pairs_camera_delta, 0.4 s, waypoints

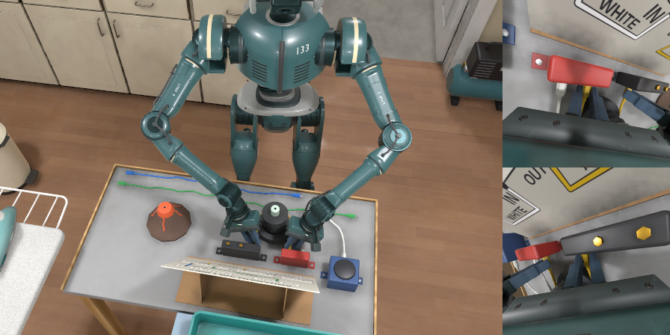R 11 244 1501, 37 77 52, -89 13 44, 14. L 128 257 1488, -39 64 66, -91 -34 -21, 14. Base. Camera 1393, -1 -59 -80

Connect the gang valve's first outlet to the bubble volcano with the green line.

R: position x=-1 y=-1 z=+1 rotation rx=+0.1 ry=+0.0 rz=+0.1 grip=+15 | L: position x=+1 y=-2 z=+0 grip=+15
